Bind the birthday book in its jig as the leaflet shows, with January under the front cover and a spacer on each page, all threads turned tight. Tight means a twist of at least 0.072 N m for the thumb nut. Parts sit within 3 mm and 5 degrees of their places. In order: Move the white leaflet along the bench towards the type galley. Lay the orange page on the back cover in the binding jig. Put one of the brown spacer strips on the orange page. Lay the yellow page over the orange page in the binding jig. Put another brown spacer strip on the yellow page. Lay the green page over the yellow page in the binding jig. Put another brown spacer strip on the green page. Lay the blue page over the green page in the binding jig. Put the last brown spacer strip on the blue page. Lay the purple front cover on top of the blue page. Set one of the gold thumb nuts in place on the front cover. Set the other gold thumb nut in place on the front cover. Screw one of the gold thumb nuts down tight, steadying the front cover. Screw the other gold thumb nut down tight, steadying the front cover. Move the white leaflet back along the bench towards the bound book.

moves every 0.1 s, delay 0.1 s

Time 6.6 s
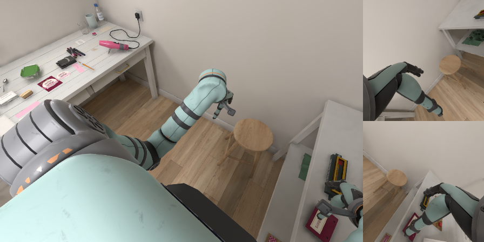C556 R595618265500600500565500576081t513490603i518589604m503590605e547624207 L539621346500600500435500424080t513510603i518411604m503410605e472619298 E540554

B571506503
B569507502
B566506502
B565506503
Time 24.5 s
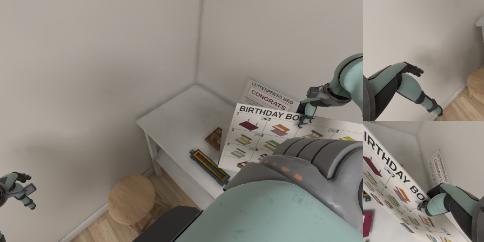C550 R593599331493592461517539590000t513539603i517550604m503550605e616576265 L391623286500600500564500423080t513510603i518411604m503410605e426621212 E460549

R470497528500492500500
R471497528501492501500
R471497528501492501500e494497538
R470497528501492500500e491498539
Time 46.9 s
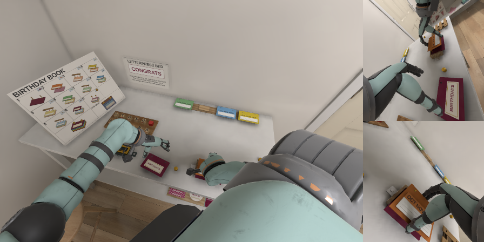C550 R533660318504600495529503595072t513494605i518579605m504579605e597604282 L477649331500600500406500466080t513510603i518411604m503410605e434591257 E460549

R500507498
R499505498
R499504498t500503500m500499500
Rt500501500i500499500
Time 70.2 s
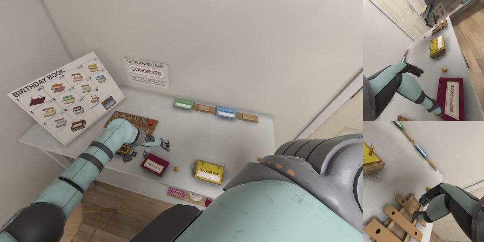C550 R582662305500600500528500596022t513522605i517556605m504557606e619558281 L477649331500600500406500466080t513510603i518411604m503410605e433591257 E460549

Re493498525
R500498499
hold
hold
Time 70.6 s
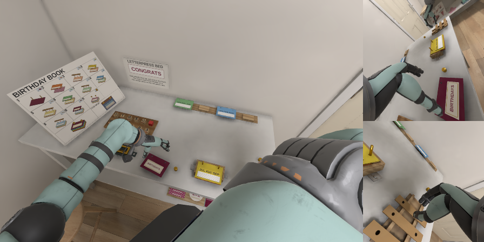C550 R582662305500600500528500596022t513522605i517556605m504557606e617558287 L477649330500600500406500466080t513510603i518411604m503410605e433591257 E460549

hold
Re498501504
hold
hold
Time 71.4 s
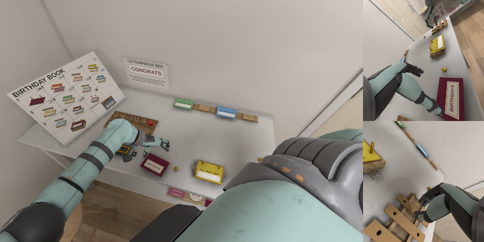C550 R582665305500600500528500596022t513522605i517556605m504557606e617562286 L477649330500600500406500466080t513510603i518411604m503410605e433591257 E460549

R500510498
R499506499
R499502499
hold
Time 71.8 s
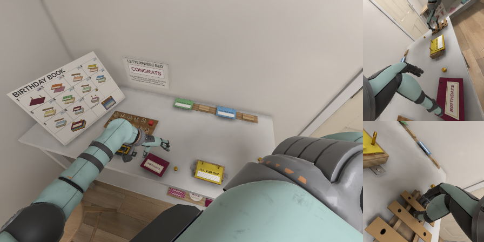C550 R582670305500600500528500596022t513522605i517556606m504557606e617565284 L477649330500600500406500466080t513510603i518411604m503410605e433591257 E460549

R500499499
Rt500505500i500494500m500494500
hold
Rt500506500m500494500
Rt500503499i500498499m500499499
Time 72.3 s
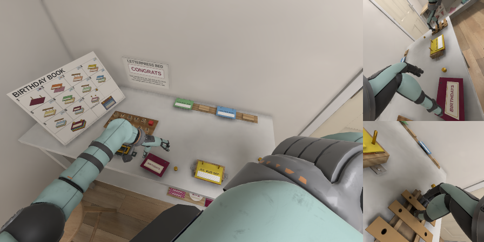C550 R582670305500600500528500596016t513524605i518552606m504553606e617565284 L477649330500600500406500466080t513510603i518411604m503410605e433591257 E460549

Rt501507498i500497499m500499499
hold
R500497499t501508498i500495499m500497499
R500495500i500494498
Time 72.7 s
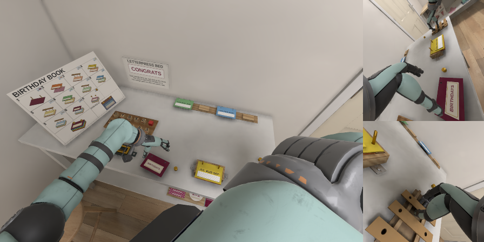C550 R582670305500600500528500596015t513526605i518553606m504553606e617565284 L477649330500600500406500466080t513510603i518411604m503410605e433591257 E460549

R499491500
R499485499
R500482499e500484508
R500481499e499483510
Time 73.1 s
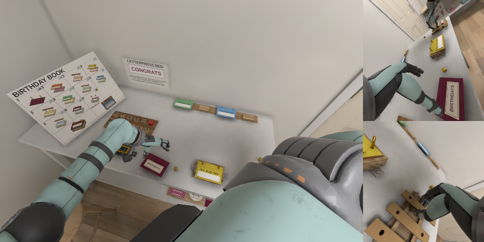C550 R582665305500600500528500596014t513526605i518552605m504553605e617560287 L477649330500600500406500466080t513510603i518411604m503410605e433591257 E460549

R499485499e499487508
hold
hold
hold
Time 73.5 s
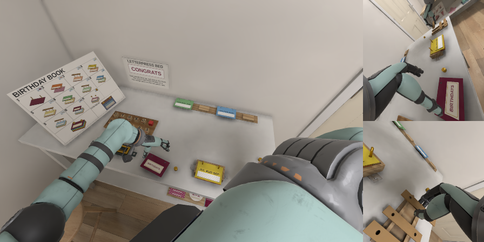C550 R582661305500600500528500596014t513525605i518552605m504553605e617557288 L477649330500600500406500466080t513510603i518411604m503410605e433591257 E460549

R499489500
R496480504
R484480515
R472484527500500500500
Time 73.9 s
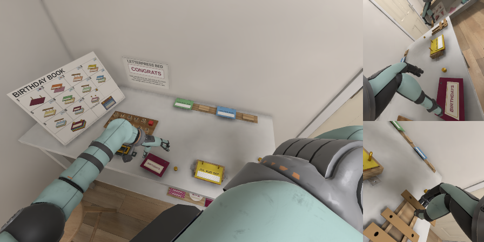C550 R580656307500600500528500596014t513525605i518552605m504553605e616552293 L477649331500600500406500466080t513510603i518411604m503410605e433591257 E460549

R464490535e492509519
R460495539e491521518 Le502498501
R457498539e490530515
R455498535e488538511
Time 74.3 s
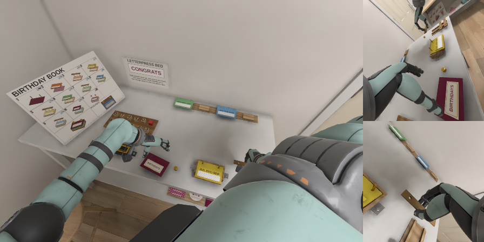C550 R565653323500600500528500596014t513525605i518552605m504553605e612561300 L477649331500600500406500466080t513510603i518411604m503410605e433591257 E460549

R451499525500501501500e485547508
R449497512e480552505
R454499490e480552496
R463502474e482548486
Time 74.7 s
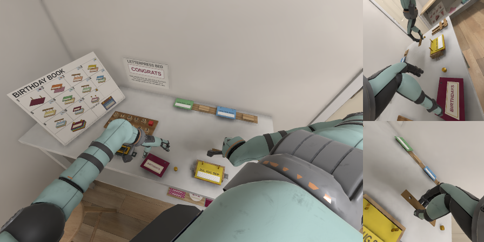C550 R543653332500600499529501596014t513526605i518552605m504553605e604583301 L477649330500600500406500466080t513510603i518411604m503410605e433591257 E460549

R477505475e487534485
R488509484e491520491
R495506493e496508497
R499501498e499501500
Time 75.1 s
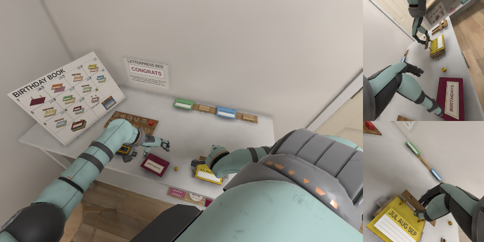C550 R534656324499600499529501596014t513525605i518552605m504553605e600594297 L477649331500600500406500466080t513510603i518411604m503410605e434591257 E460549

Re500499501
hold
hold
hold
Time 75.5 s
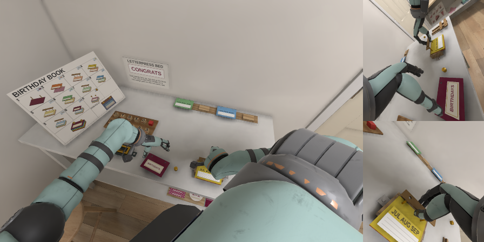C550 R534656324499600499529501596014t513525605i518552605m504553605e600594296 L477649330500600500406500466080t513510603i518411604m503410605e433591257 E460549

hold
R501498498
hold
hold
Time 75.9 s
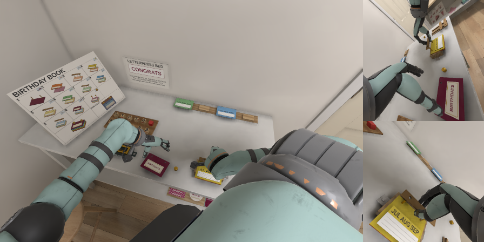C550 R535656324499600499529501596014t513525605i518552605m504553605e600593297 L477649330500600500406500466080t513510603i518411604m503410605e433591257 E460549

hold
R500499498
R499501498500501499500
R499502499
R500503499
R500503499
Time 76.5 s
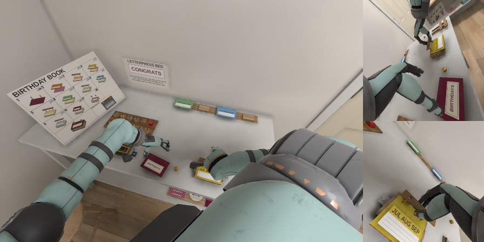C550 R534657324500600499530501596014t513525605i518552605m504553605e599595296 L477649330500600500406500466080t513510603i518411604m503410605e433591257 E460549

R500503499
R500502498
hold
hold
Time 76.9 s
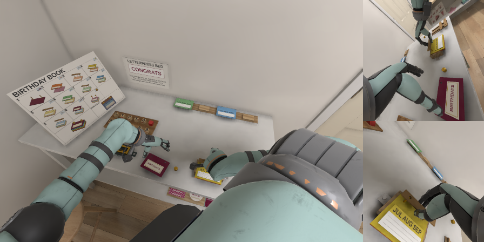C550 R534659323500600499530501596014t513525605i518552605m504553605e599595296 L477649330500600500406500466080t513510603i518411604m503410605e433591257 E460549

hold
R500503499
R500508500
R500508500501500499500
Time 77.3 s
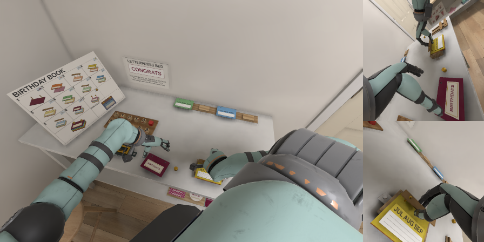C550 R534661324500600499530501596014t513525605i518552605m504553605e599596296 L477649330500600500406500466080t513510603i518411604m503410605e433591257 E460549

R500506499t500506498i500496499
R500502499500500500500t500502500i500499500m500499500
Rt500499500i500501500m500501500
Rt500499500i500501500m500502500
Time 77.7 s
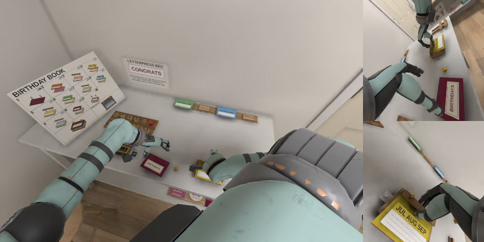C550 R535663324501600499530500595016t513524605i518552606m504553606e598597296 L477649330500600500406500466080t513510603i518411604m503410605e433591257 E460549

Rt500498500i500502500m500502500
Rt500498500i500503500m500503500
Rt500498500
hold
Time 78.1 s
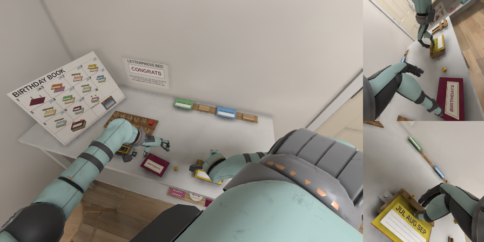C550 R535663324501600499530500595021t512522605i518555606m504556606e598597296 L477649330500600500406500466080t513510603i518411604m503410605e433591257 E460549

R500497499
R500489499e502495503
R500480500t500501500e504492504
R499471506e504490506
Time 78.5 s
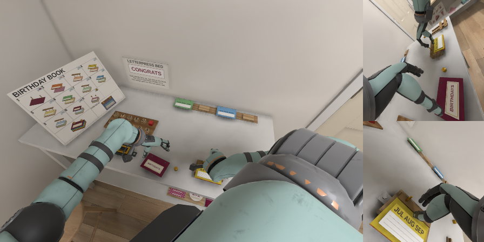C550 R535659324501600500530500596022t512522605i518556606m504556606e599595296 L477649330500600500406500466080t513510603i518411604m503410605e433591257 E460549

R497468515e503488512
R495478533500499500500
R492492550500498501500t500498500i500502500m500502500
R491498557501497501500t500493500i500508500m500507500
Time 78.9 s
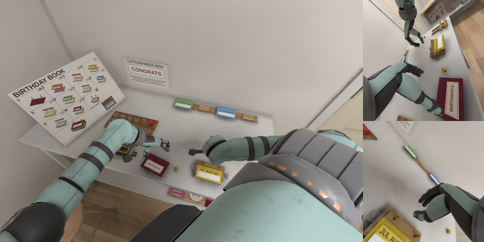C550 R533651339500600499528501596022t512522605i518556606m504557606e598590305 L477649331500600500406500466080t513510603i518411604m503410605e433591257 E460549

R492498558501497500500t500487500i500513500m500512500e486489528
R492497558501498500500t500483500i500517500m500516500e484491526
R492497557501498500500t500481500i500518500m500518500e482494523
R492497557501497500500t500481499i500518499m500519499
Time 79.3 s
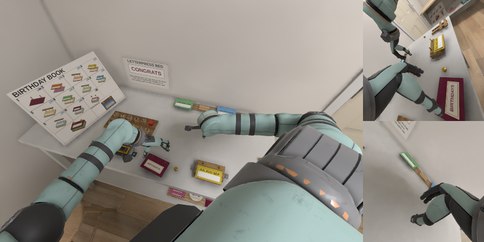C550 R529651364501600499525500597054t512506605i518573606m503573606e591586316 L477649330500600500406500466080t513510603i518411604m503410605e433591257 E460549

R492498557501497501500t500483498i499514499m500517499
R492498554501498501500i500509499
R493498548501498500500i500505499
R495498536m500502500
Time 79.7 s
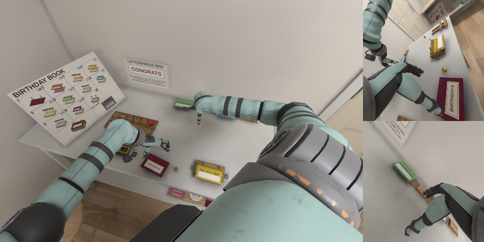C550 R526651389500600499521501598081t512490603i518588605m503589605e581587324 L477649330500600500406500466080t513510603i518411604m503410605e433591256 E460549

R497498522501499500500
R498498510
hold
hold
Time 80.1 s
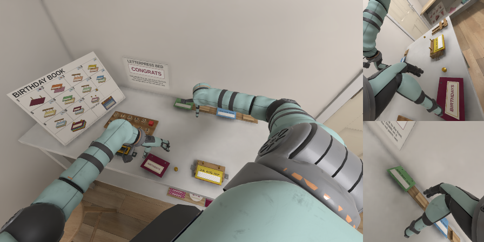C550 R525651395500600500520500598081t512489603i518589604m503590605e577587326 L477649330500600500406500466080t513510603i518411604m503410605e433591256 E460549

hold
hold
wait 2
L501498498 B501501500
L503498497 B502502499
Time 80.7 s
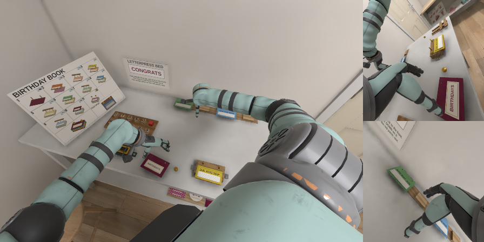C550 R525651395500600500520500598081t512489603i518589604m503590605e577587326 L477649330500600500406500466080t513510603i518411604m503410605e433591256 E460549

L504498497 B504503498
L504498497 B505504498
L505499496 B506505498
L507499496500499500500 B507505498
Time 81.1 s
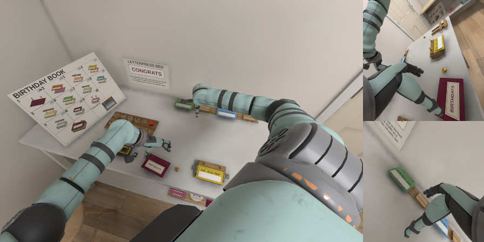C550 R525651395500600500520500598081t512489603i518589604m503590605e576587326 L479649330500600500406500466080t513510603i518411604m503410605e433592256 E460549

L508498496 B509506497
L509498495 B510507496
L510499495500499500500 B510508496
L510499495 B511508496
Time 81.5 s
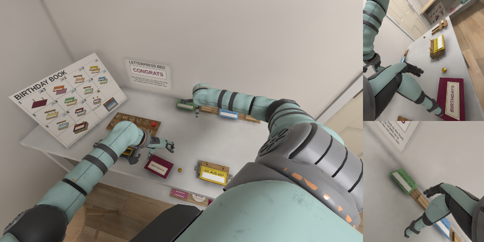C550 R525651395500600500520500598081t512489603i518589604m503590605e576587326 L482649328500600500406500465080t513510603i518411604m503410605e433593256 E460549

R500498498 L511498494 B512509496
L512498494500499500500 B512509496
L512498494 B512510496
L512498495500499499500 B512510495
